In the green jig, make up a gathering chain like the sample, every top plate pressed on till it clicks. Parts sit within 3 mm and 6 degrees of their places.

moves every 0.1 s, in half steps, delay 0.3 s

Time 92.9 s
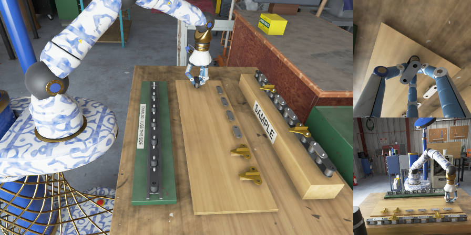C537 R529625480501600500600499507010t500484645i509507643m491507643e460535446

R413462477
R407470478
R404476477
R404486477t500506498i498496499m502497499
R404494477
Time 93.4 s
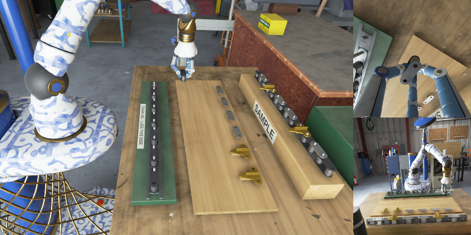C537 R513616477502600501600498506009t500485645i509507643m492507643e447522440

R418500479
R437504485
R467504492
hold
hold
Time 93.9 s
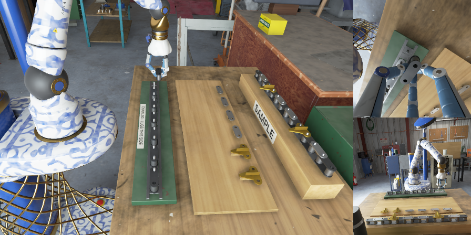C537 R488613471502600501600498507008t500485646i508507643m492507643e430510429

R500500500
hold
R497502499501500502500
R497506499502500504500
R497508499
R500508500
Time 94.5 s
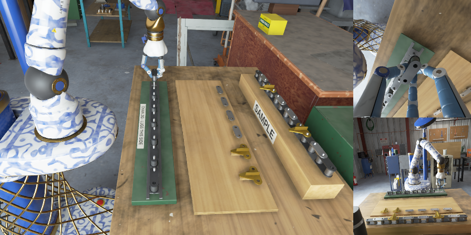C537 R483614470501600501600499507008t500485646i508507643m492507643e428509427

R500508500
R500510500
R500510500
R500510500
R500510500
